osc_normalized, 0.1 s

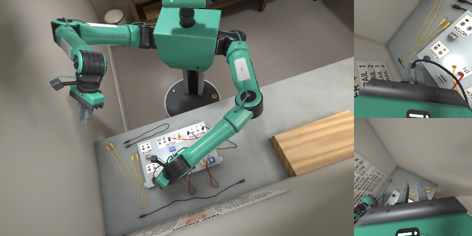R 674 -254 478, 65 -27 -71, -39 -92 0, 22. L 821 -9 167, 36 -53 -77, -80 24 -54, 11. Base. Camera 828 176 1033, -36 -17 -92, -21 97 -10

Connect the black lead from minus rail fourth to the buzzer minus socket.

[0.000, 0.000, 0.000, 0.000, 0.000, 0.000, 0.60, -0.069, -0.088, -0.023, -0.105, 0.199, 0.159, 1.00, 0.000, 0.000, 0.000]
